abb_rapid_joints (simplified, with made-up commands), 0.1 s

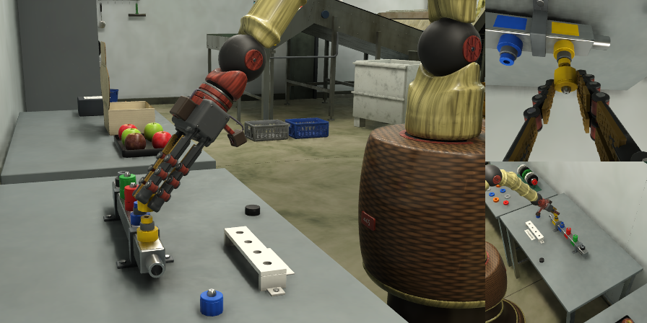R joints -15 1 60 81 1 -2 0, 697 180 965, 62 17 -77, -25 97 1, 32. Torso joints 255. Camera 788 1126 1242, -25 -94 -23, -97 26 0
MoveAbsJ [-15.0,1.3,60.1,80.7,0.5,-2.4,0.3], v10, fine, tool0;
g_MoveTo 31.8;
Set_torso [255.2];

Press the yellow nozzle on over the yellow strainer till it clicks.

MoveAbsJ [-15.0,2.6,60.8,80.2,1.1,-3.9,-0.3], v100, fine, tool0;
g_MoveTo 22.2;
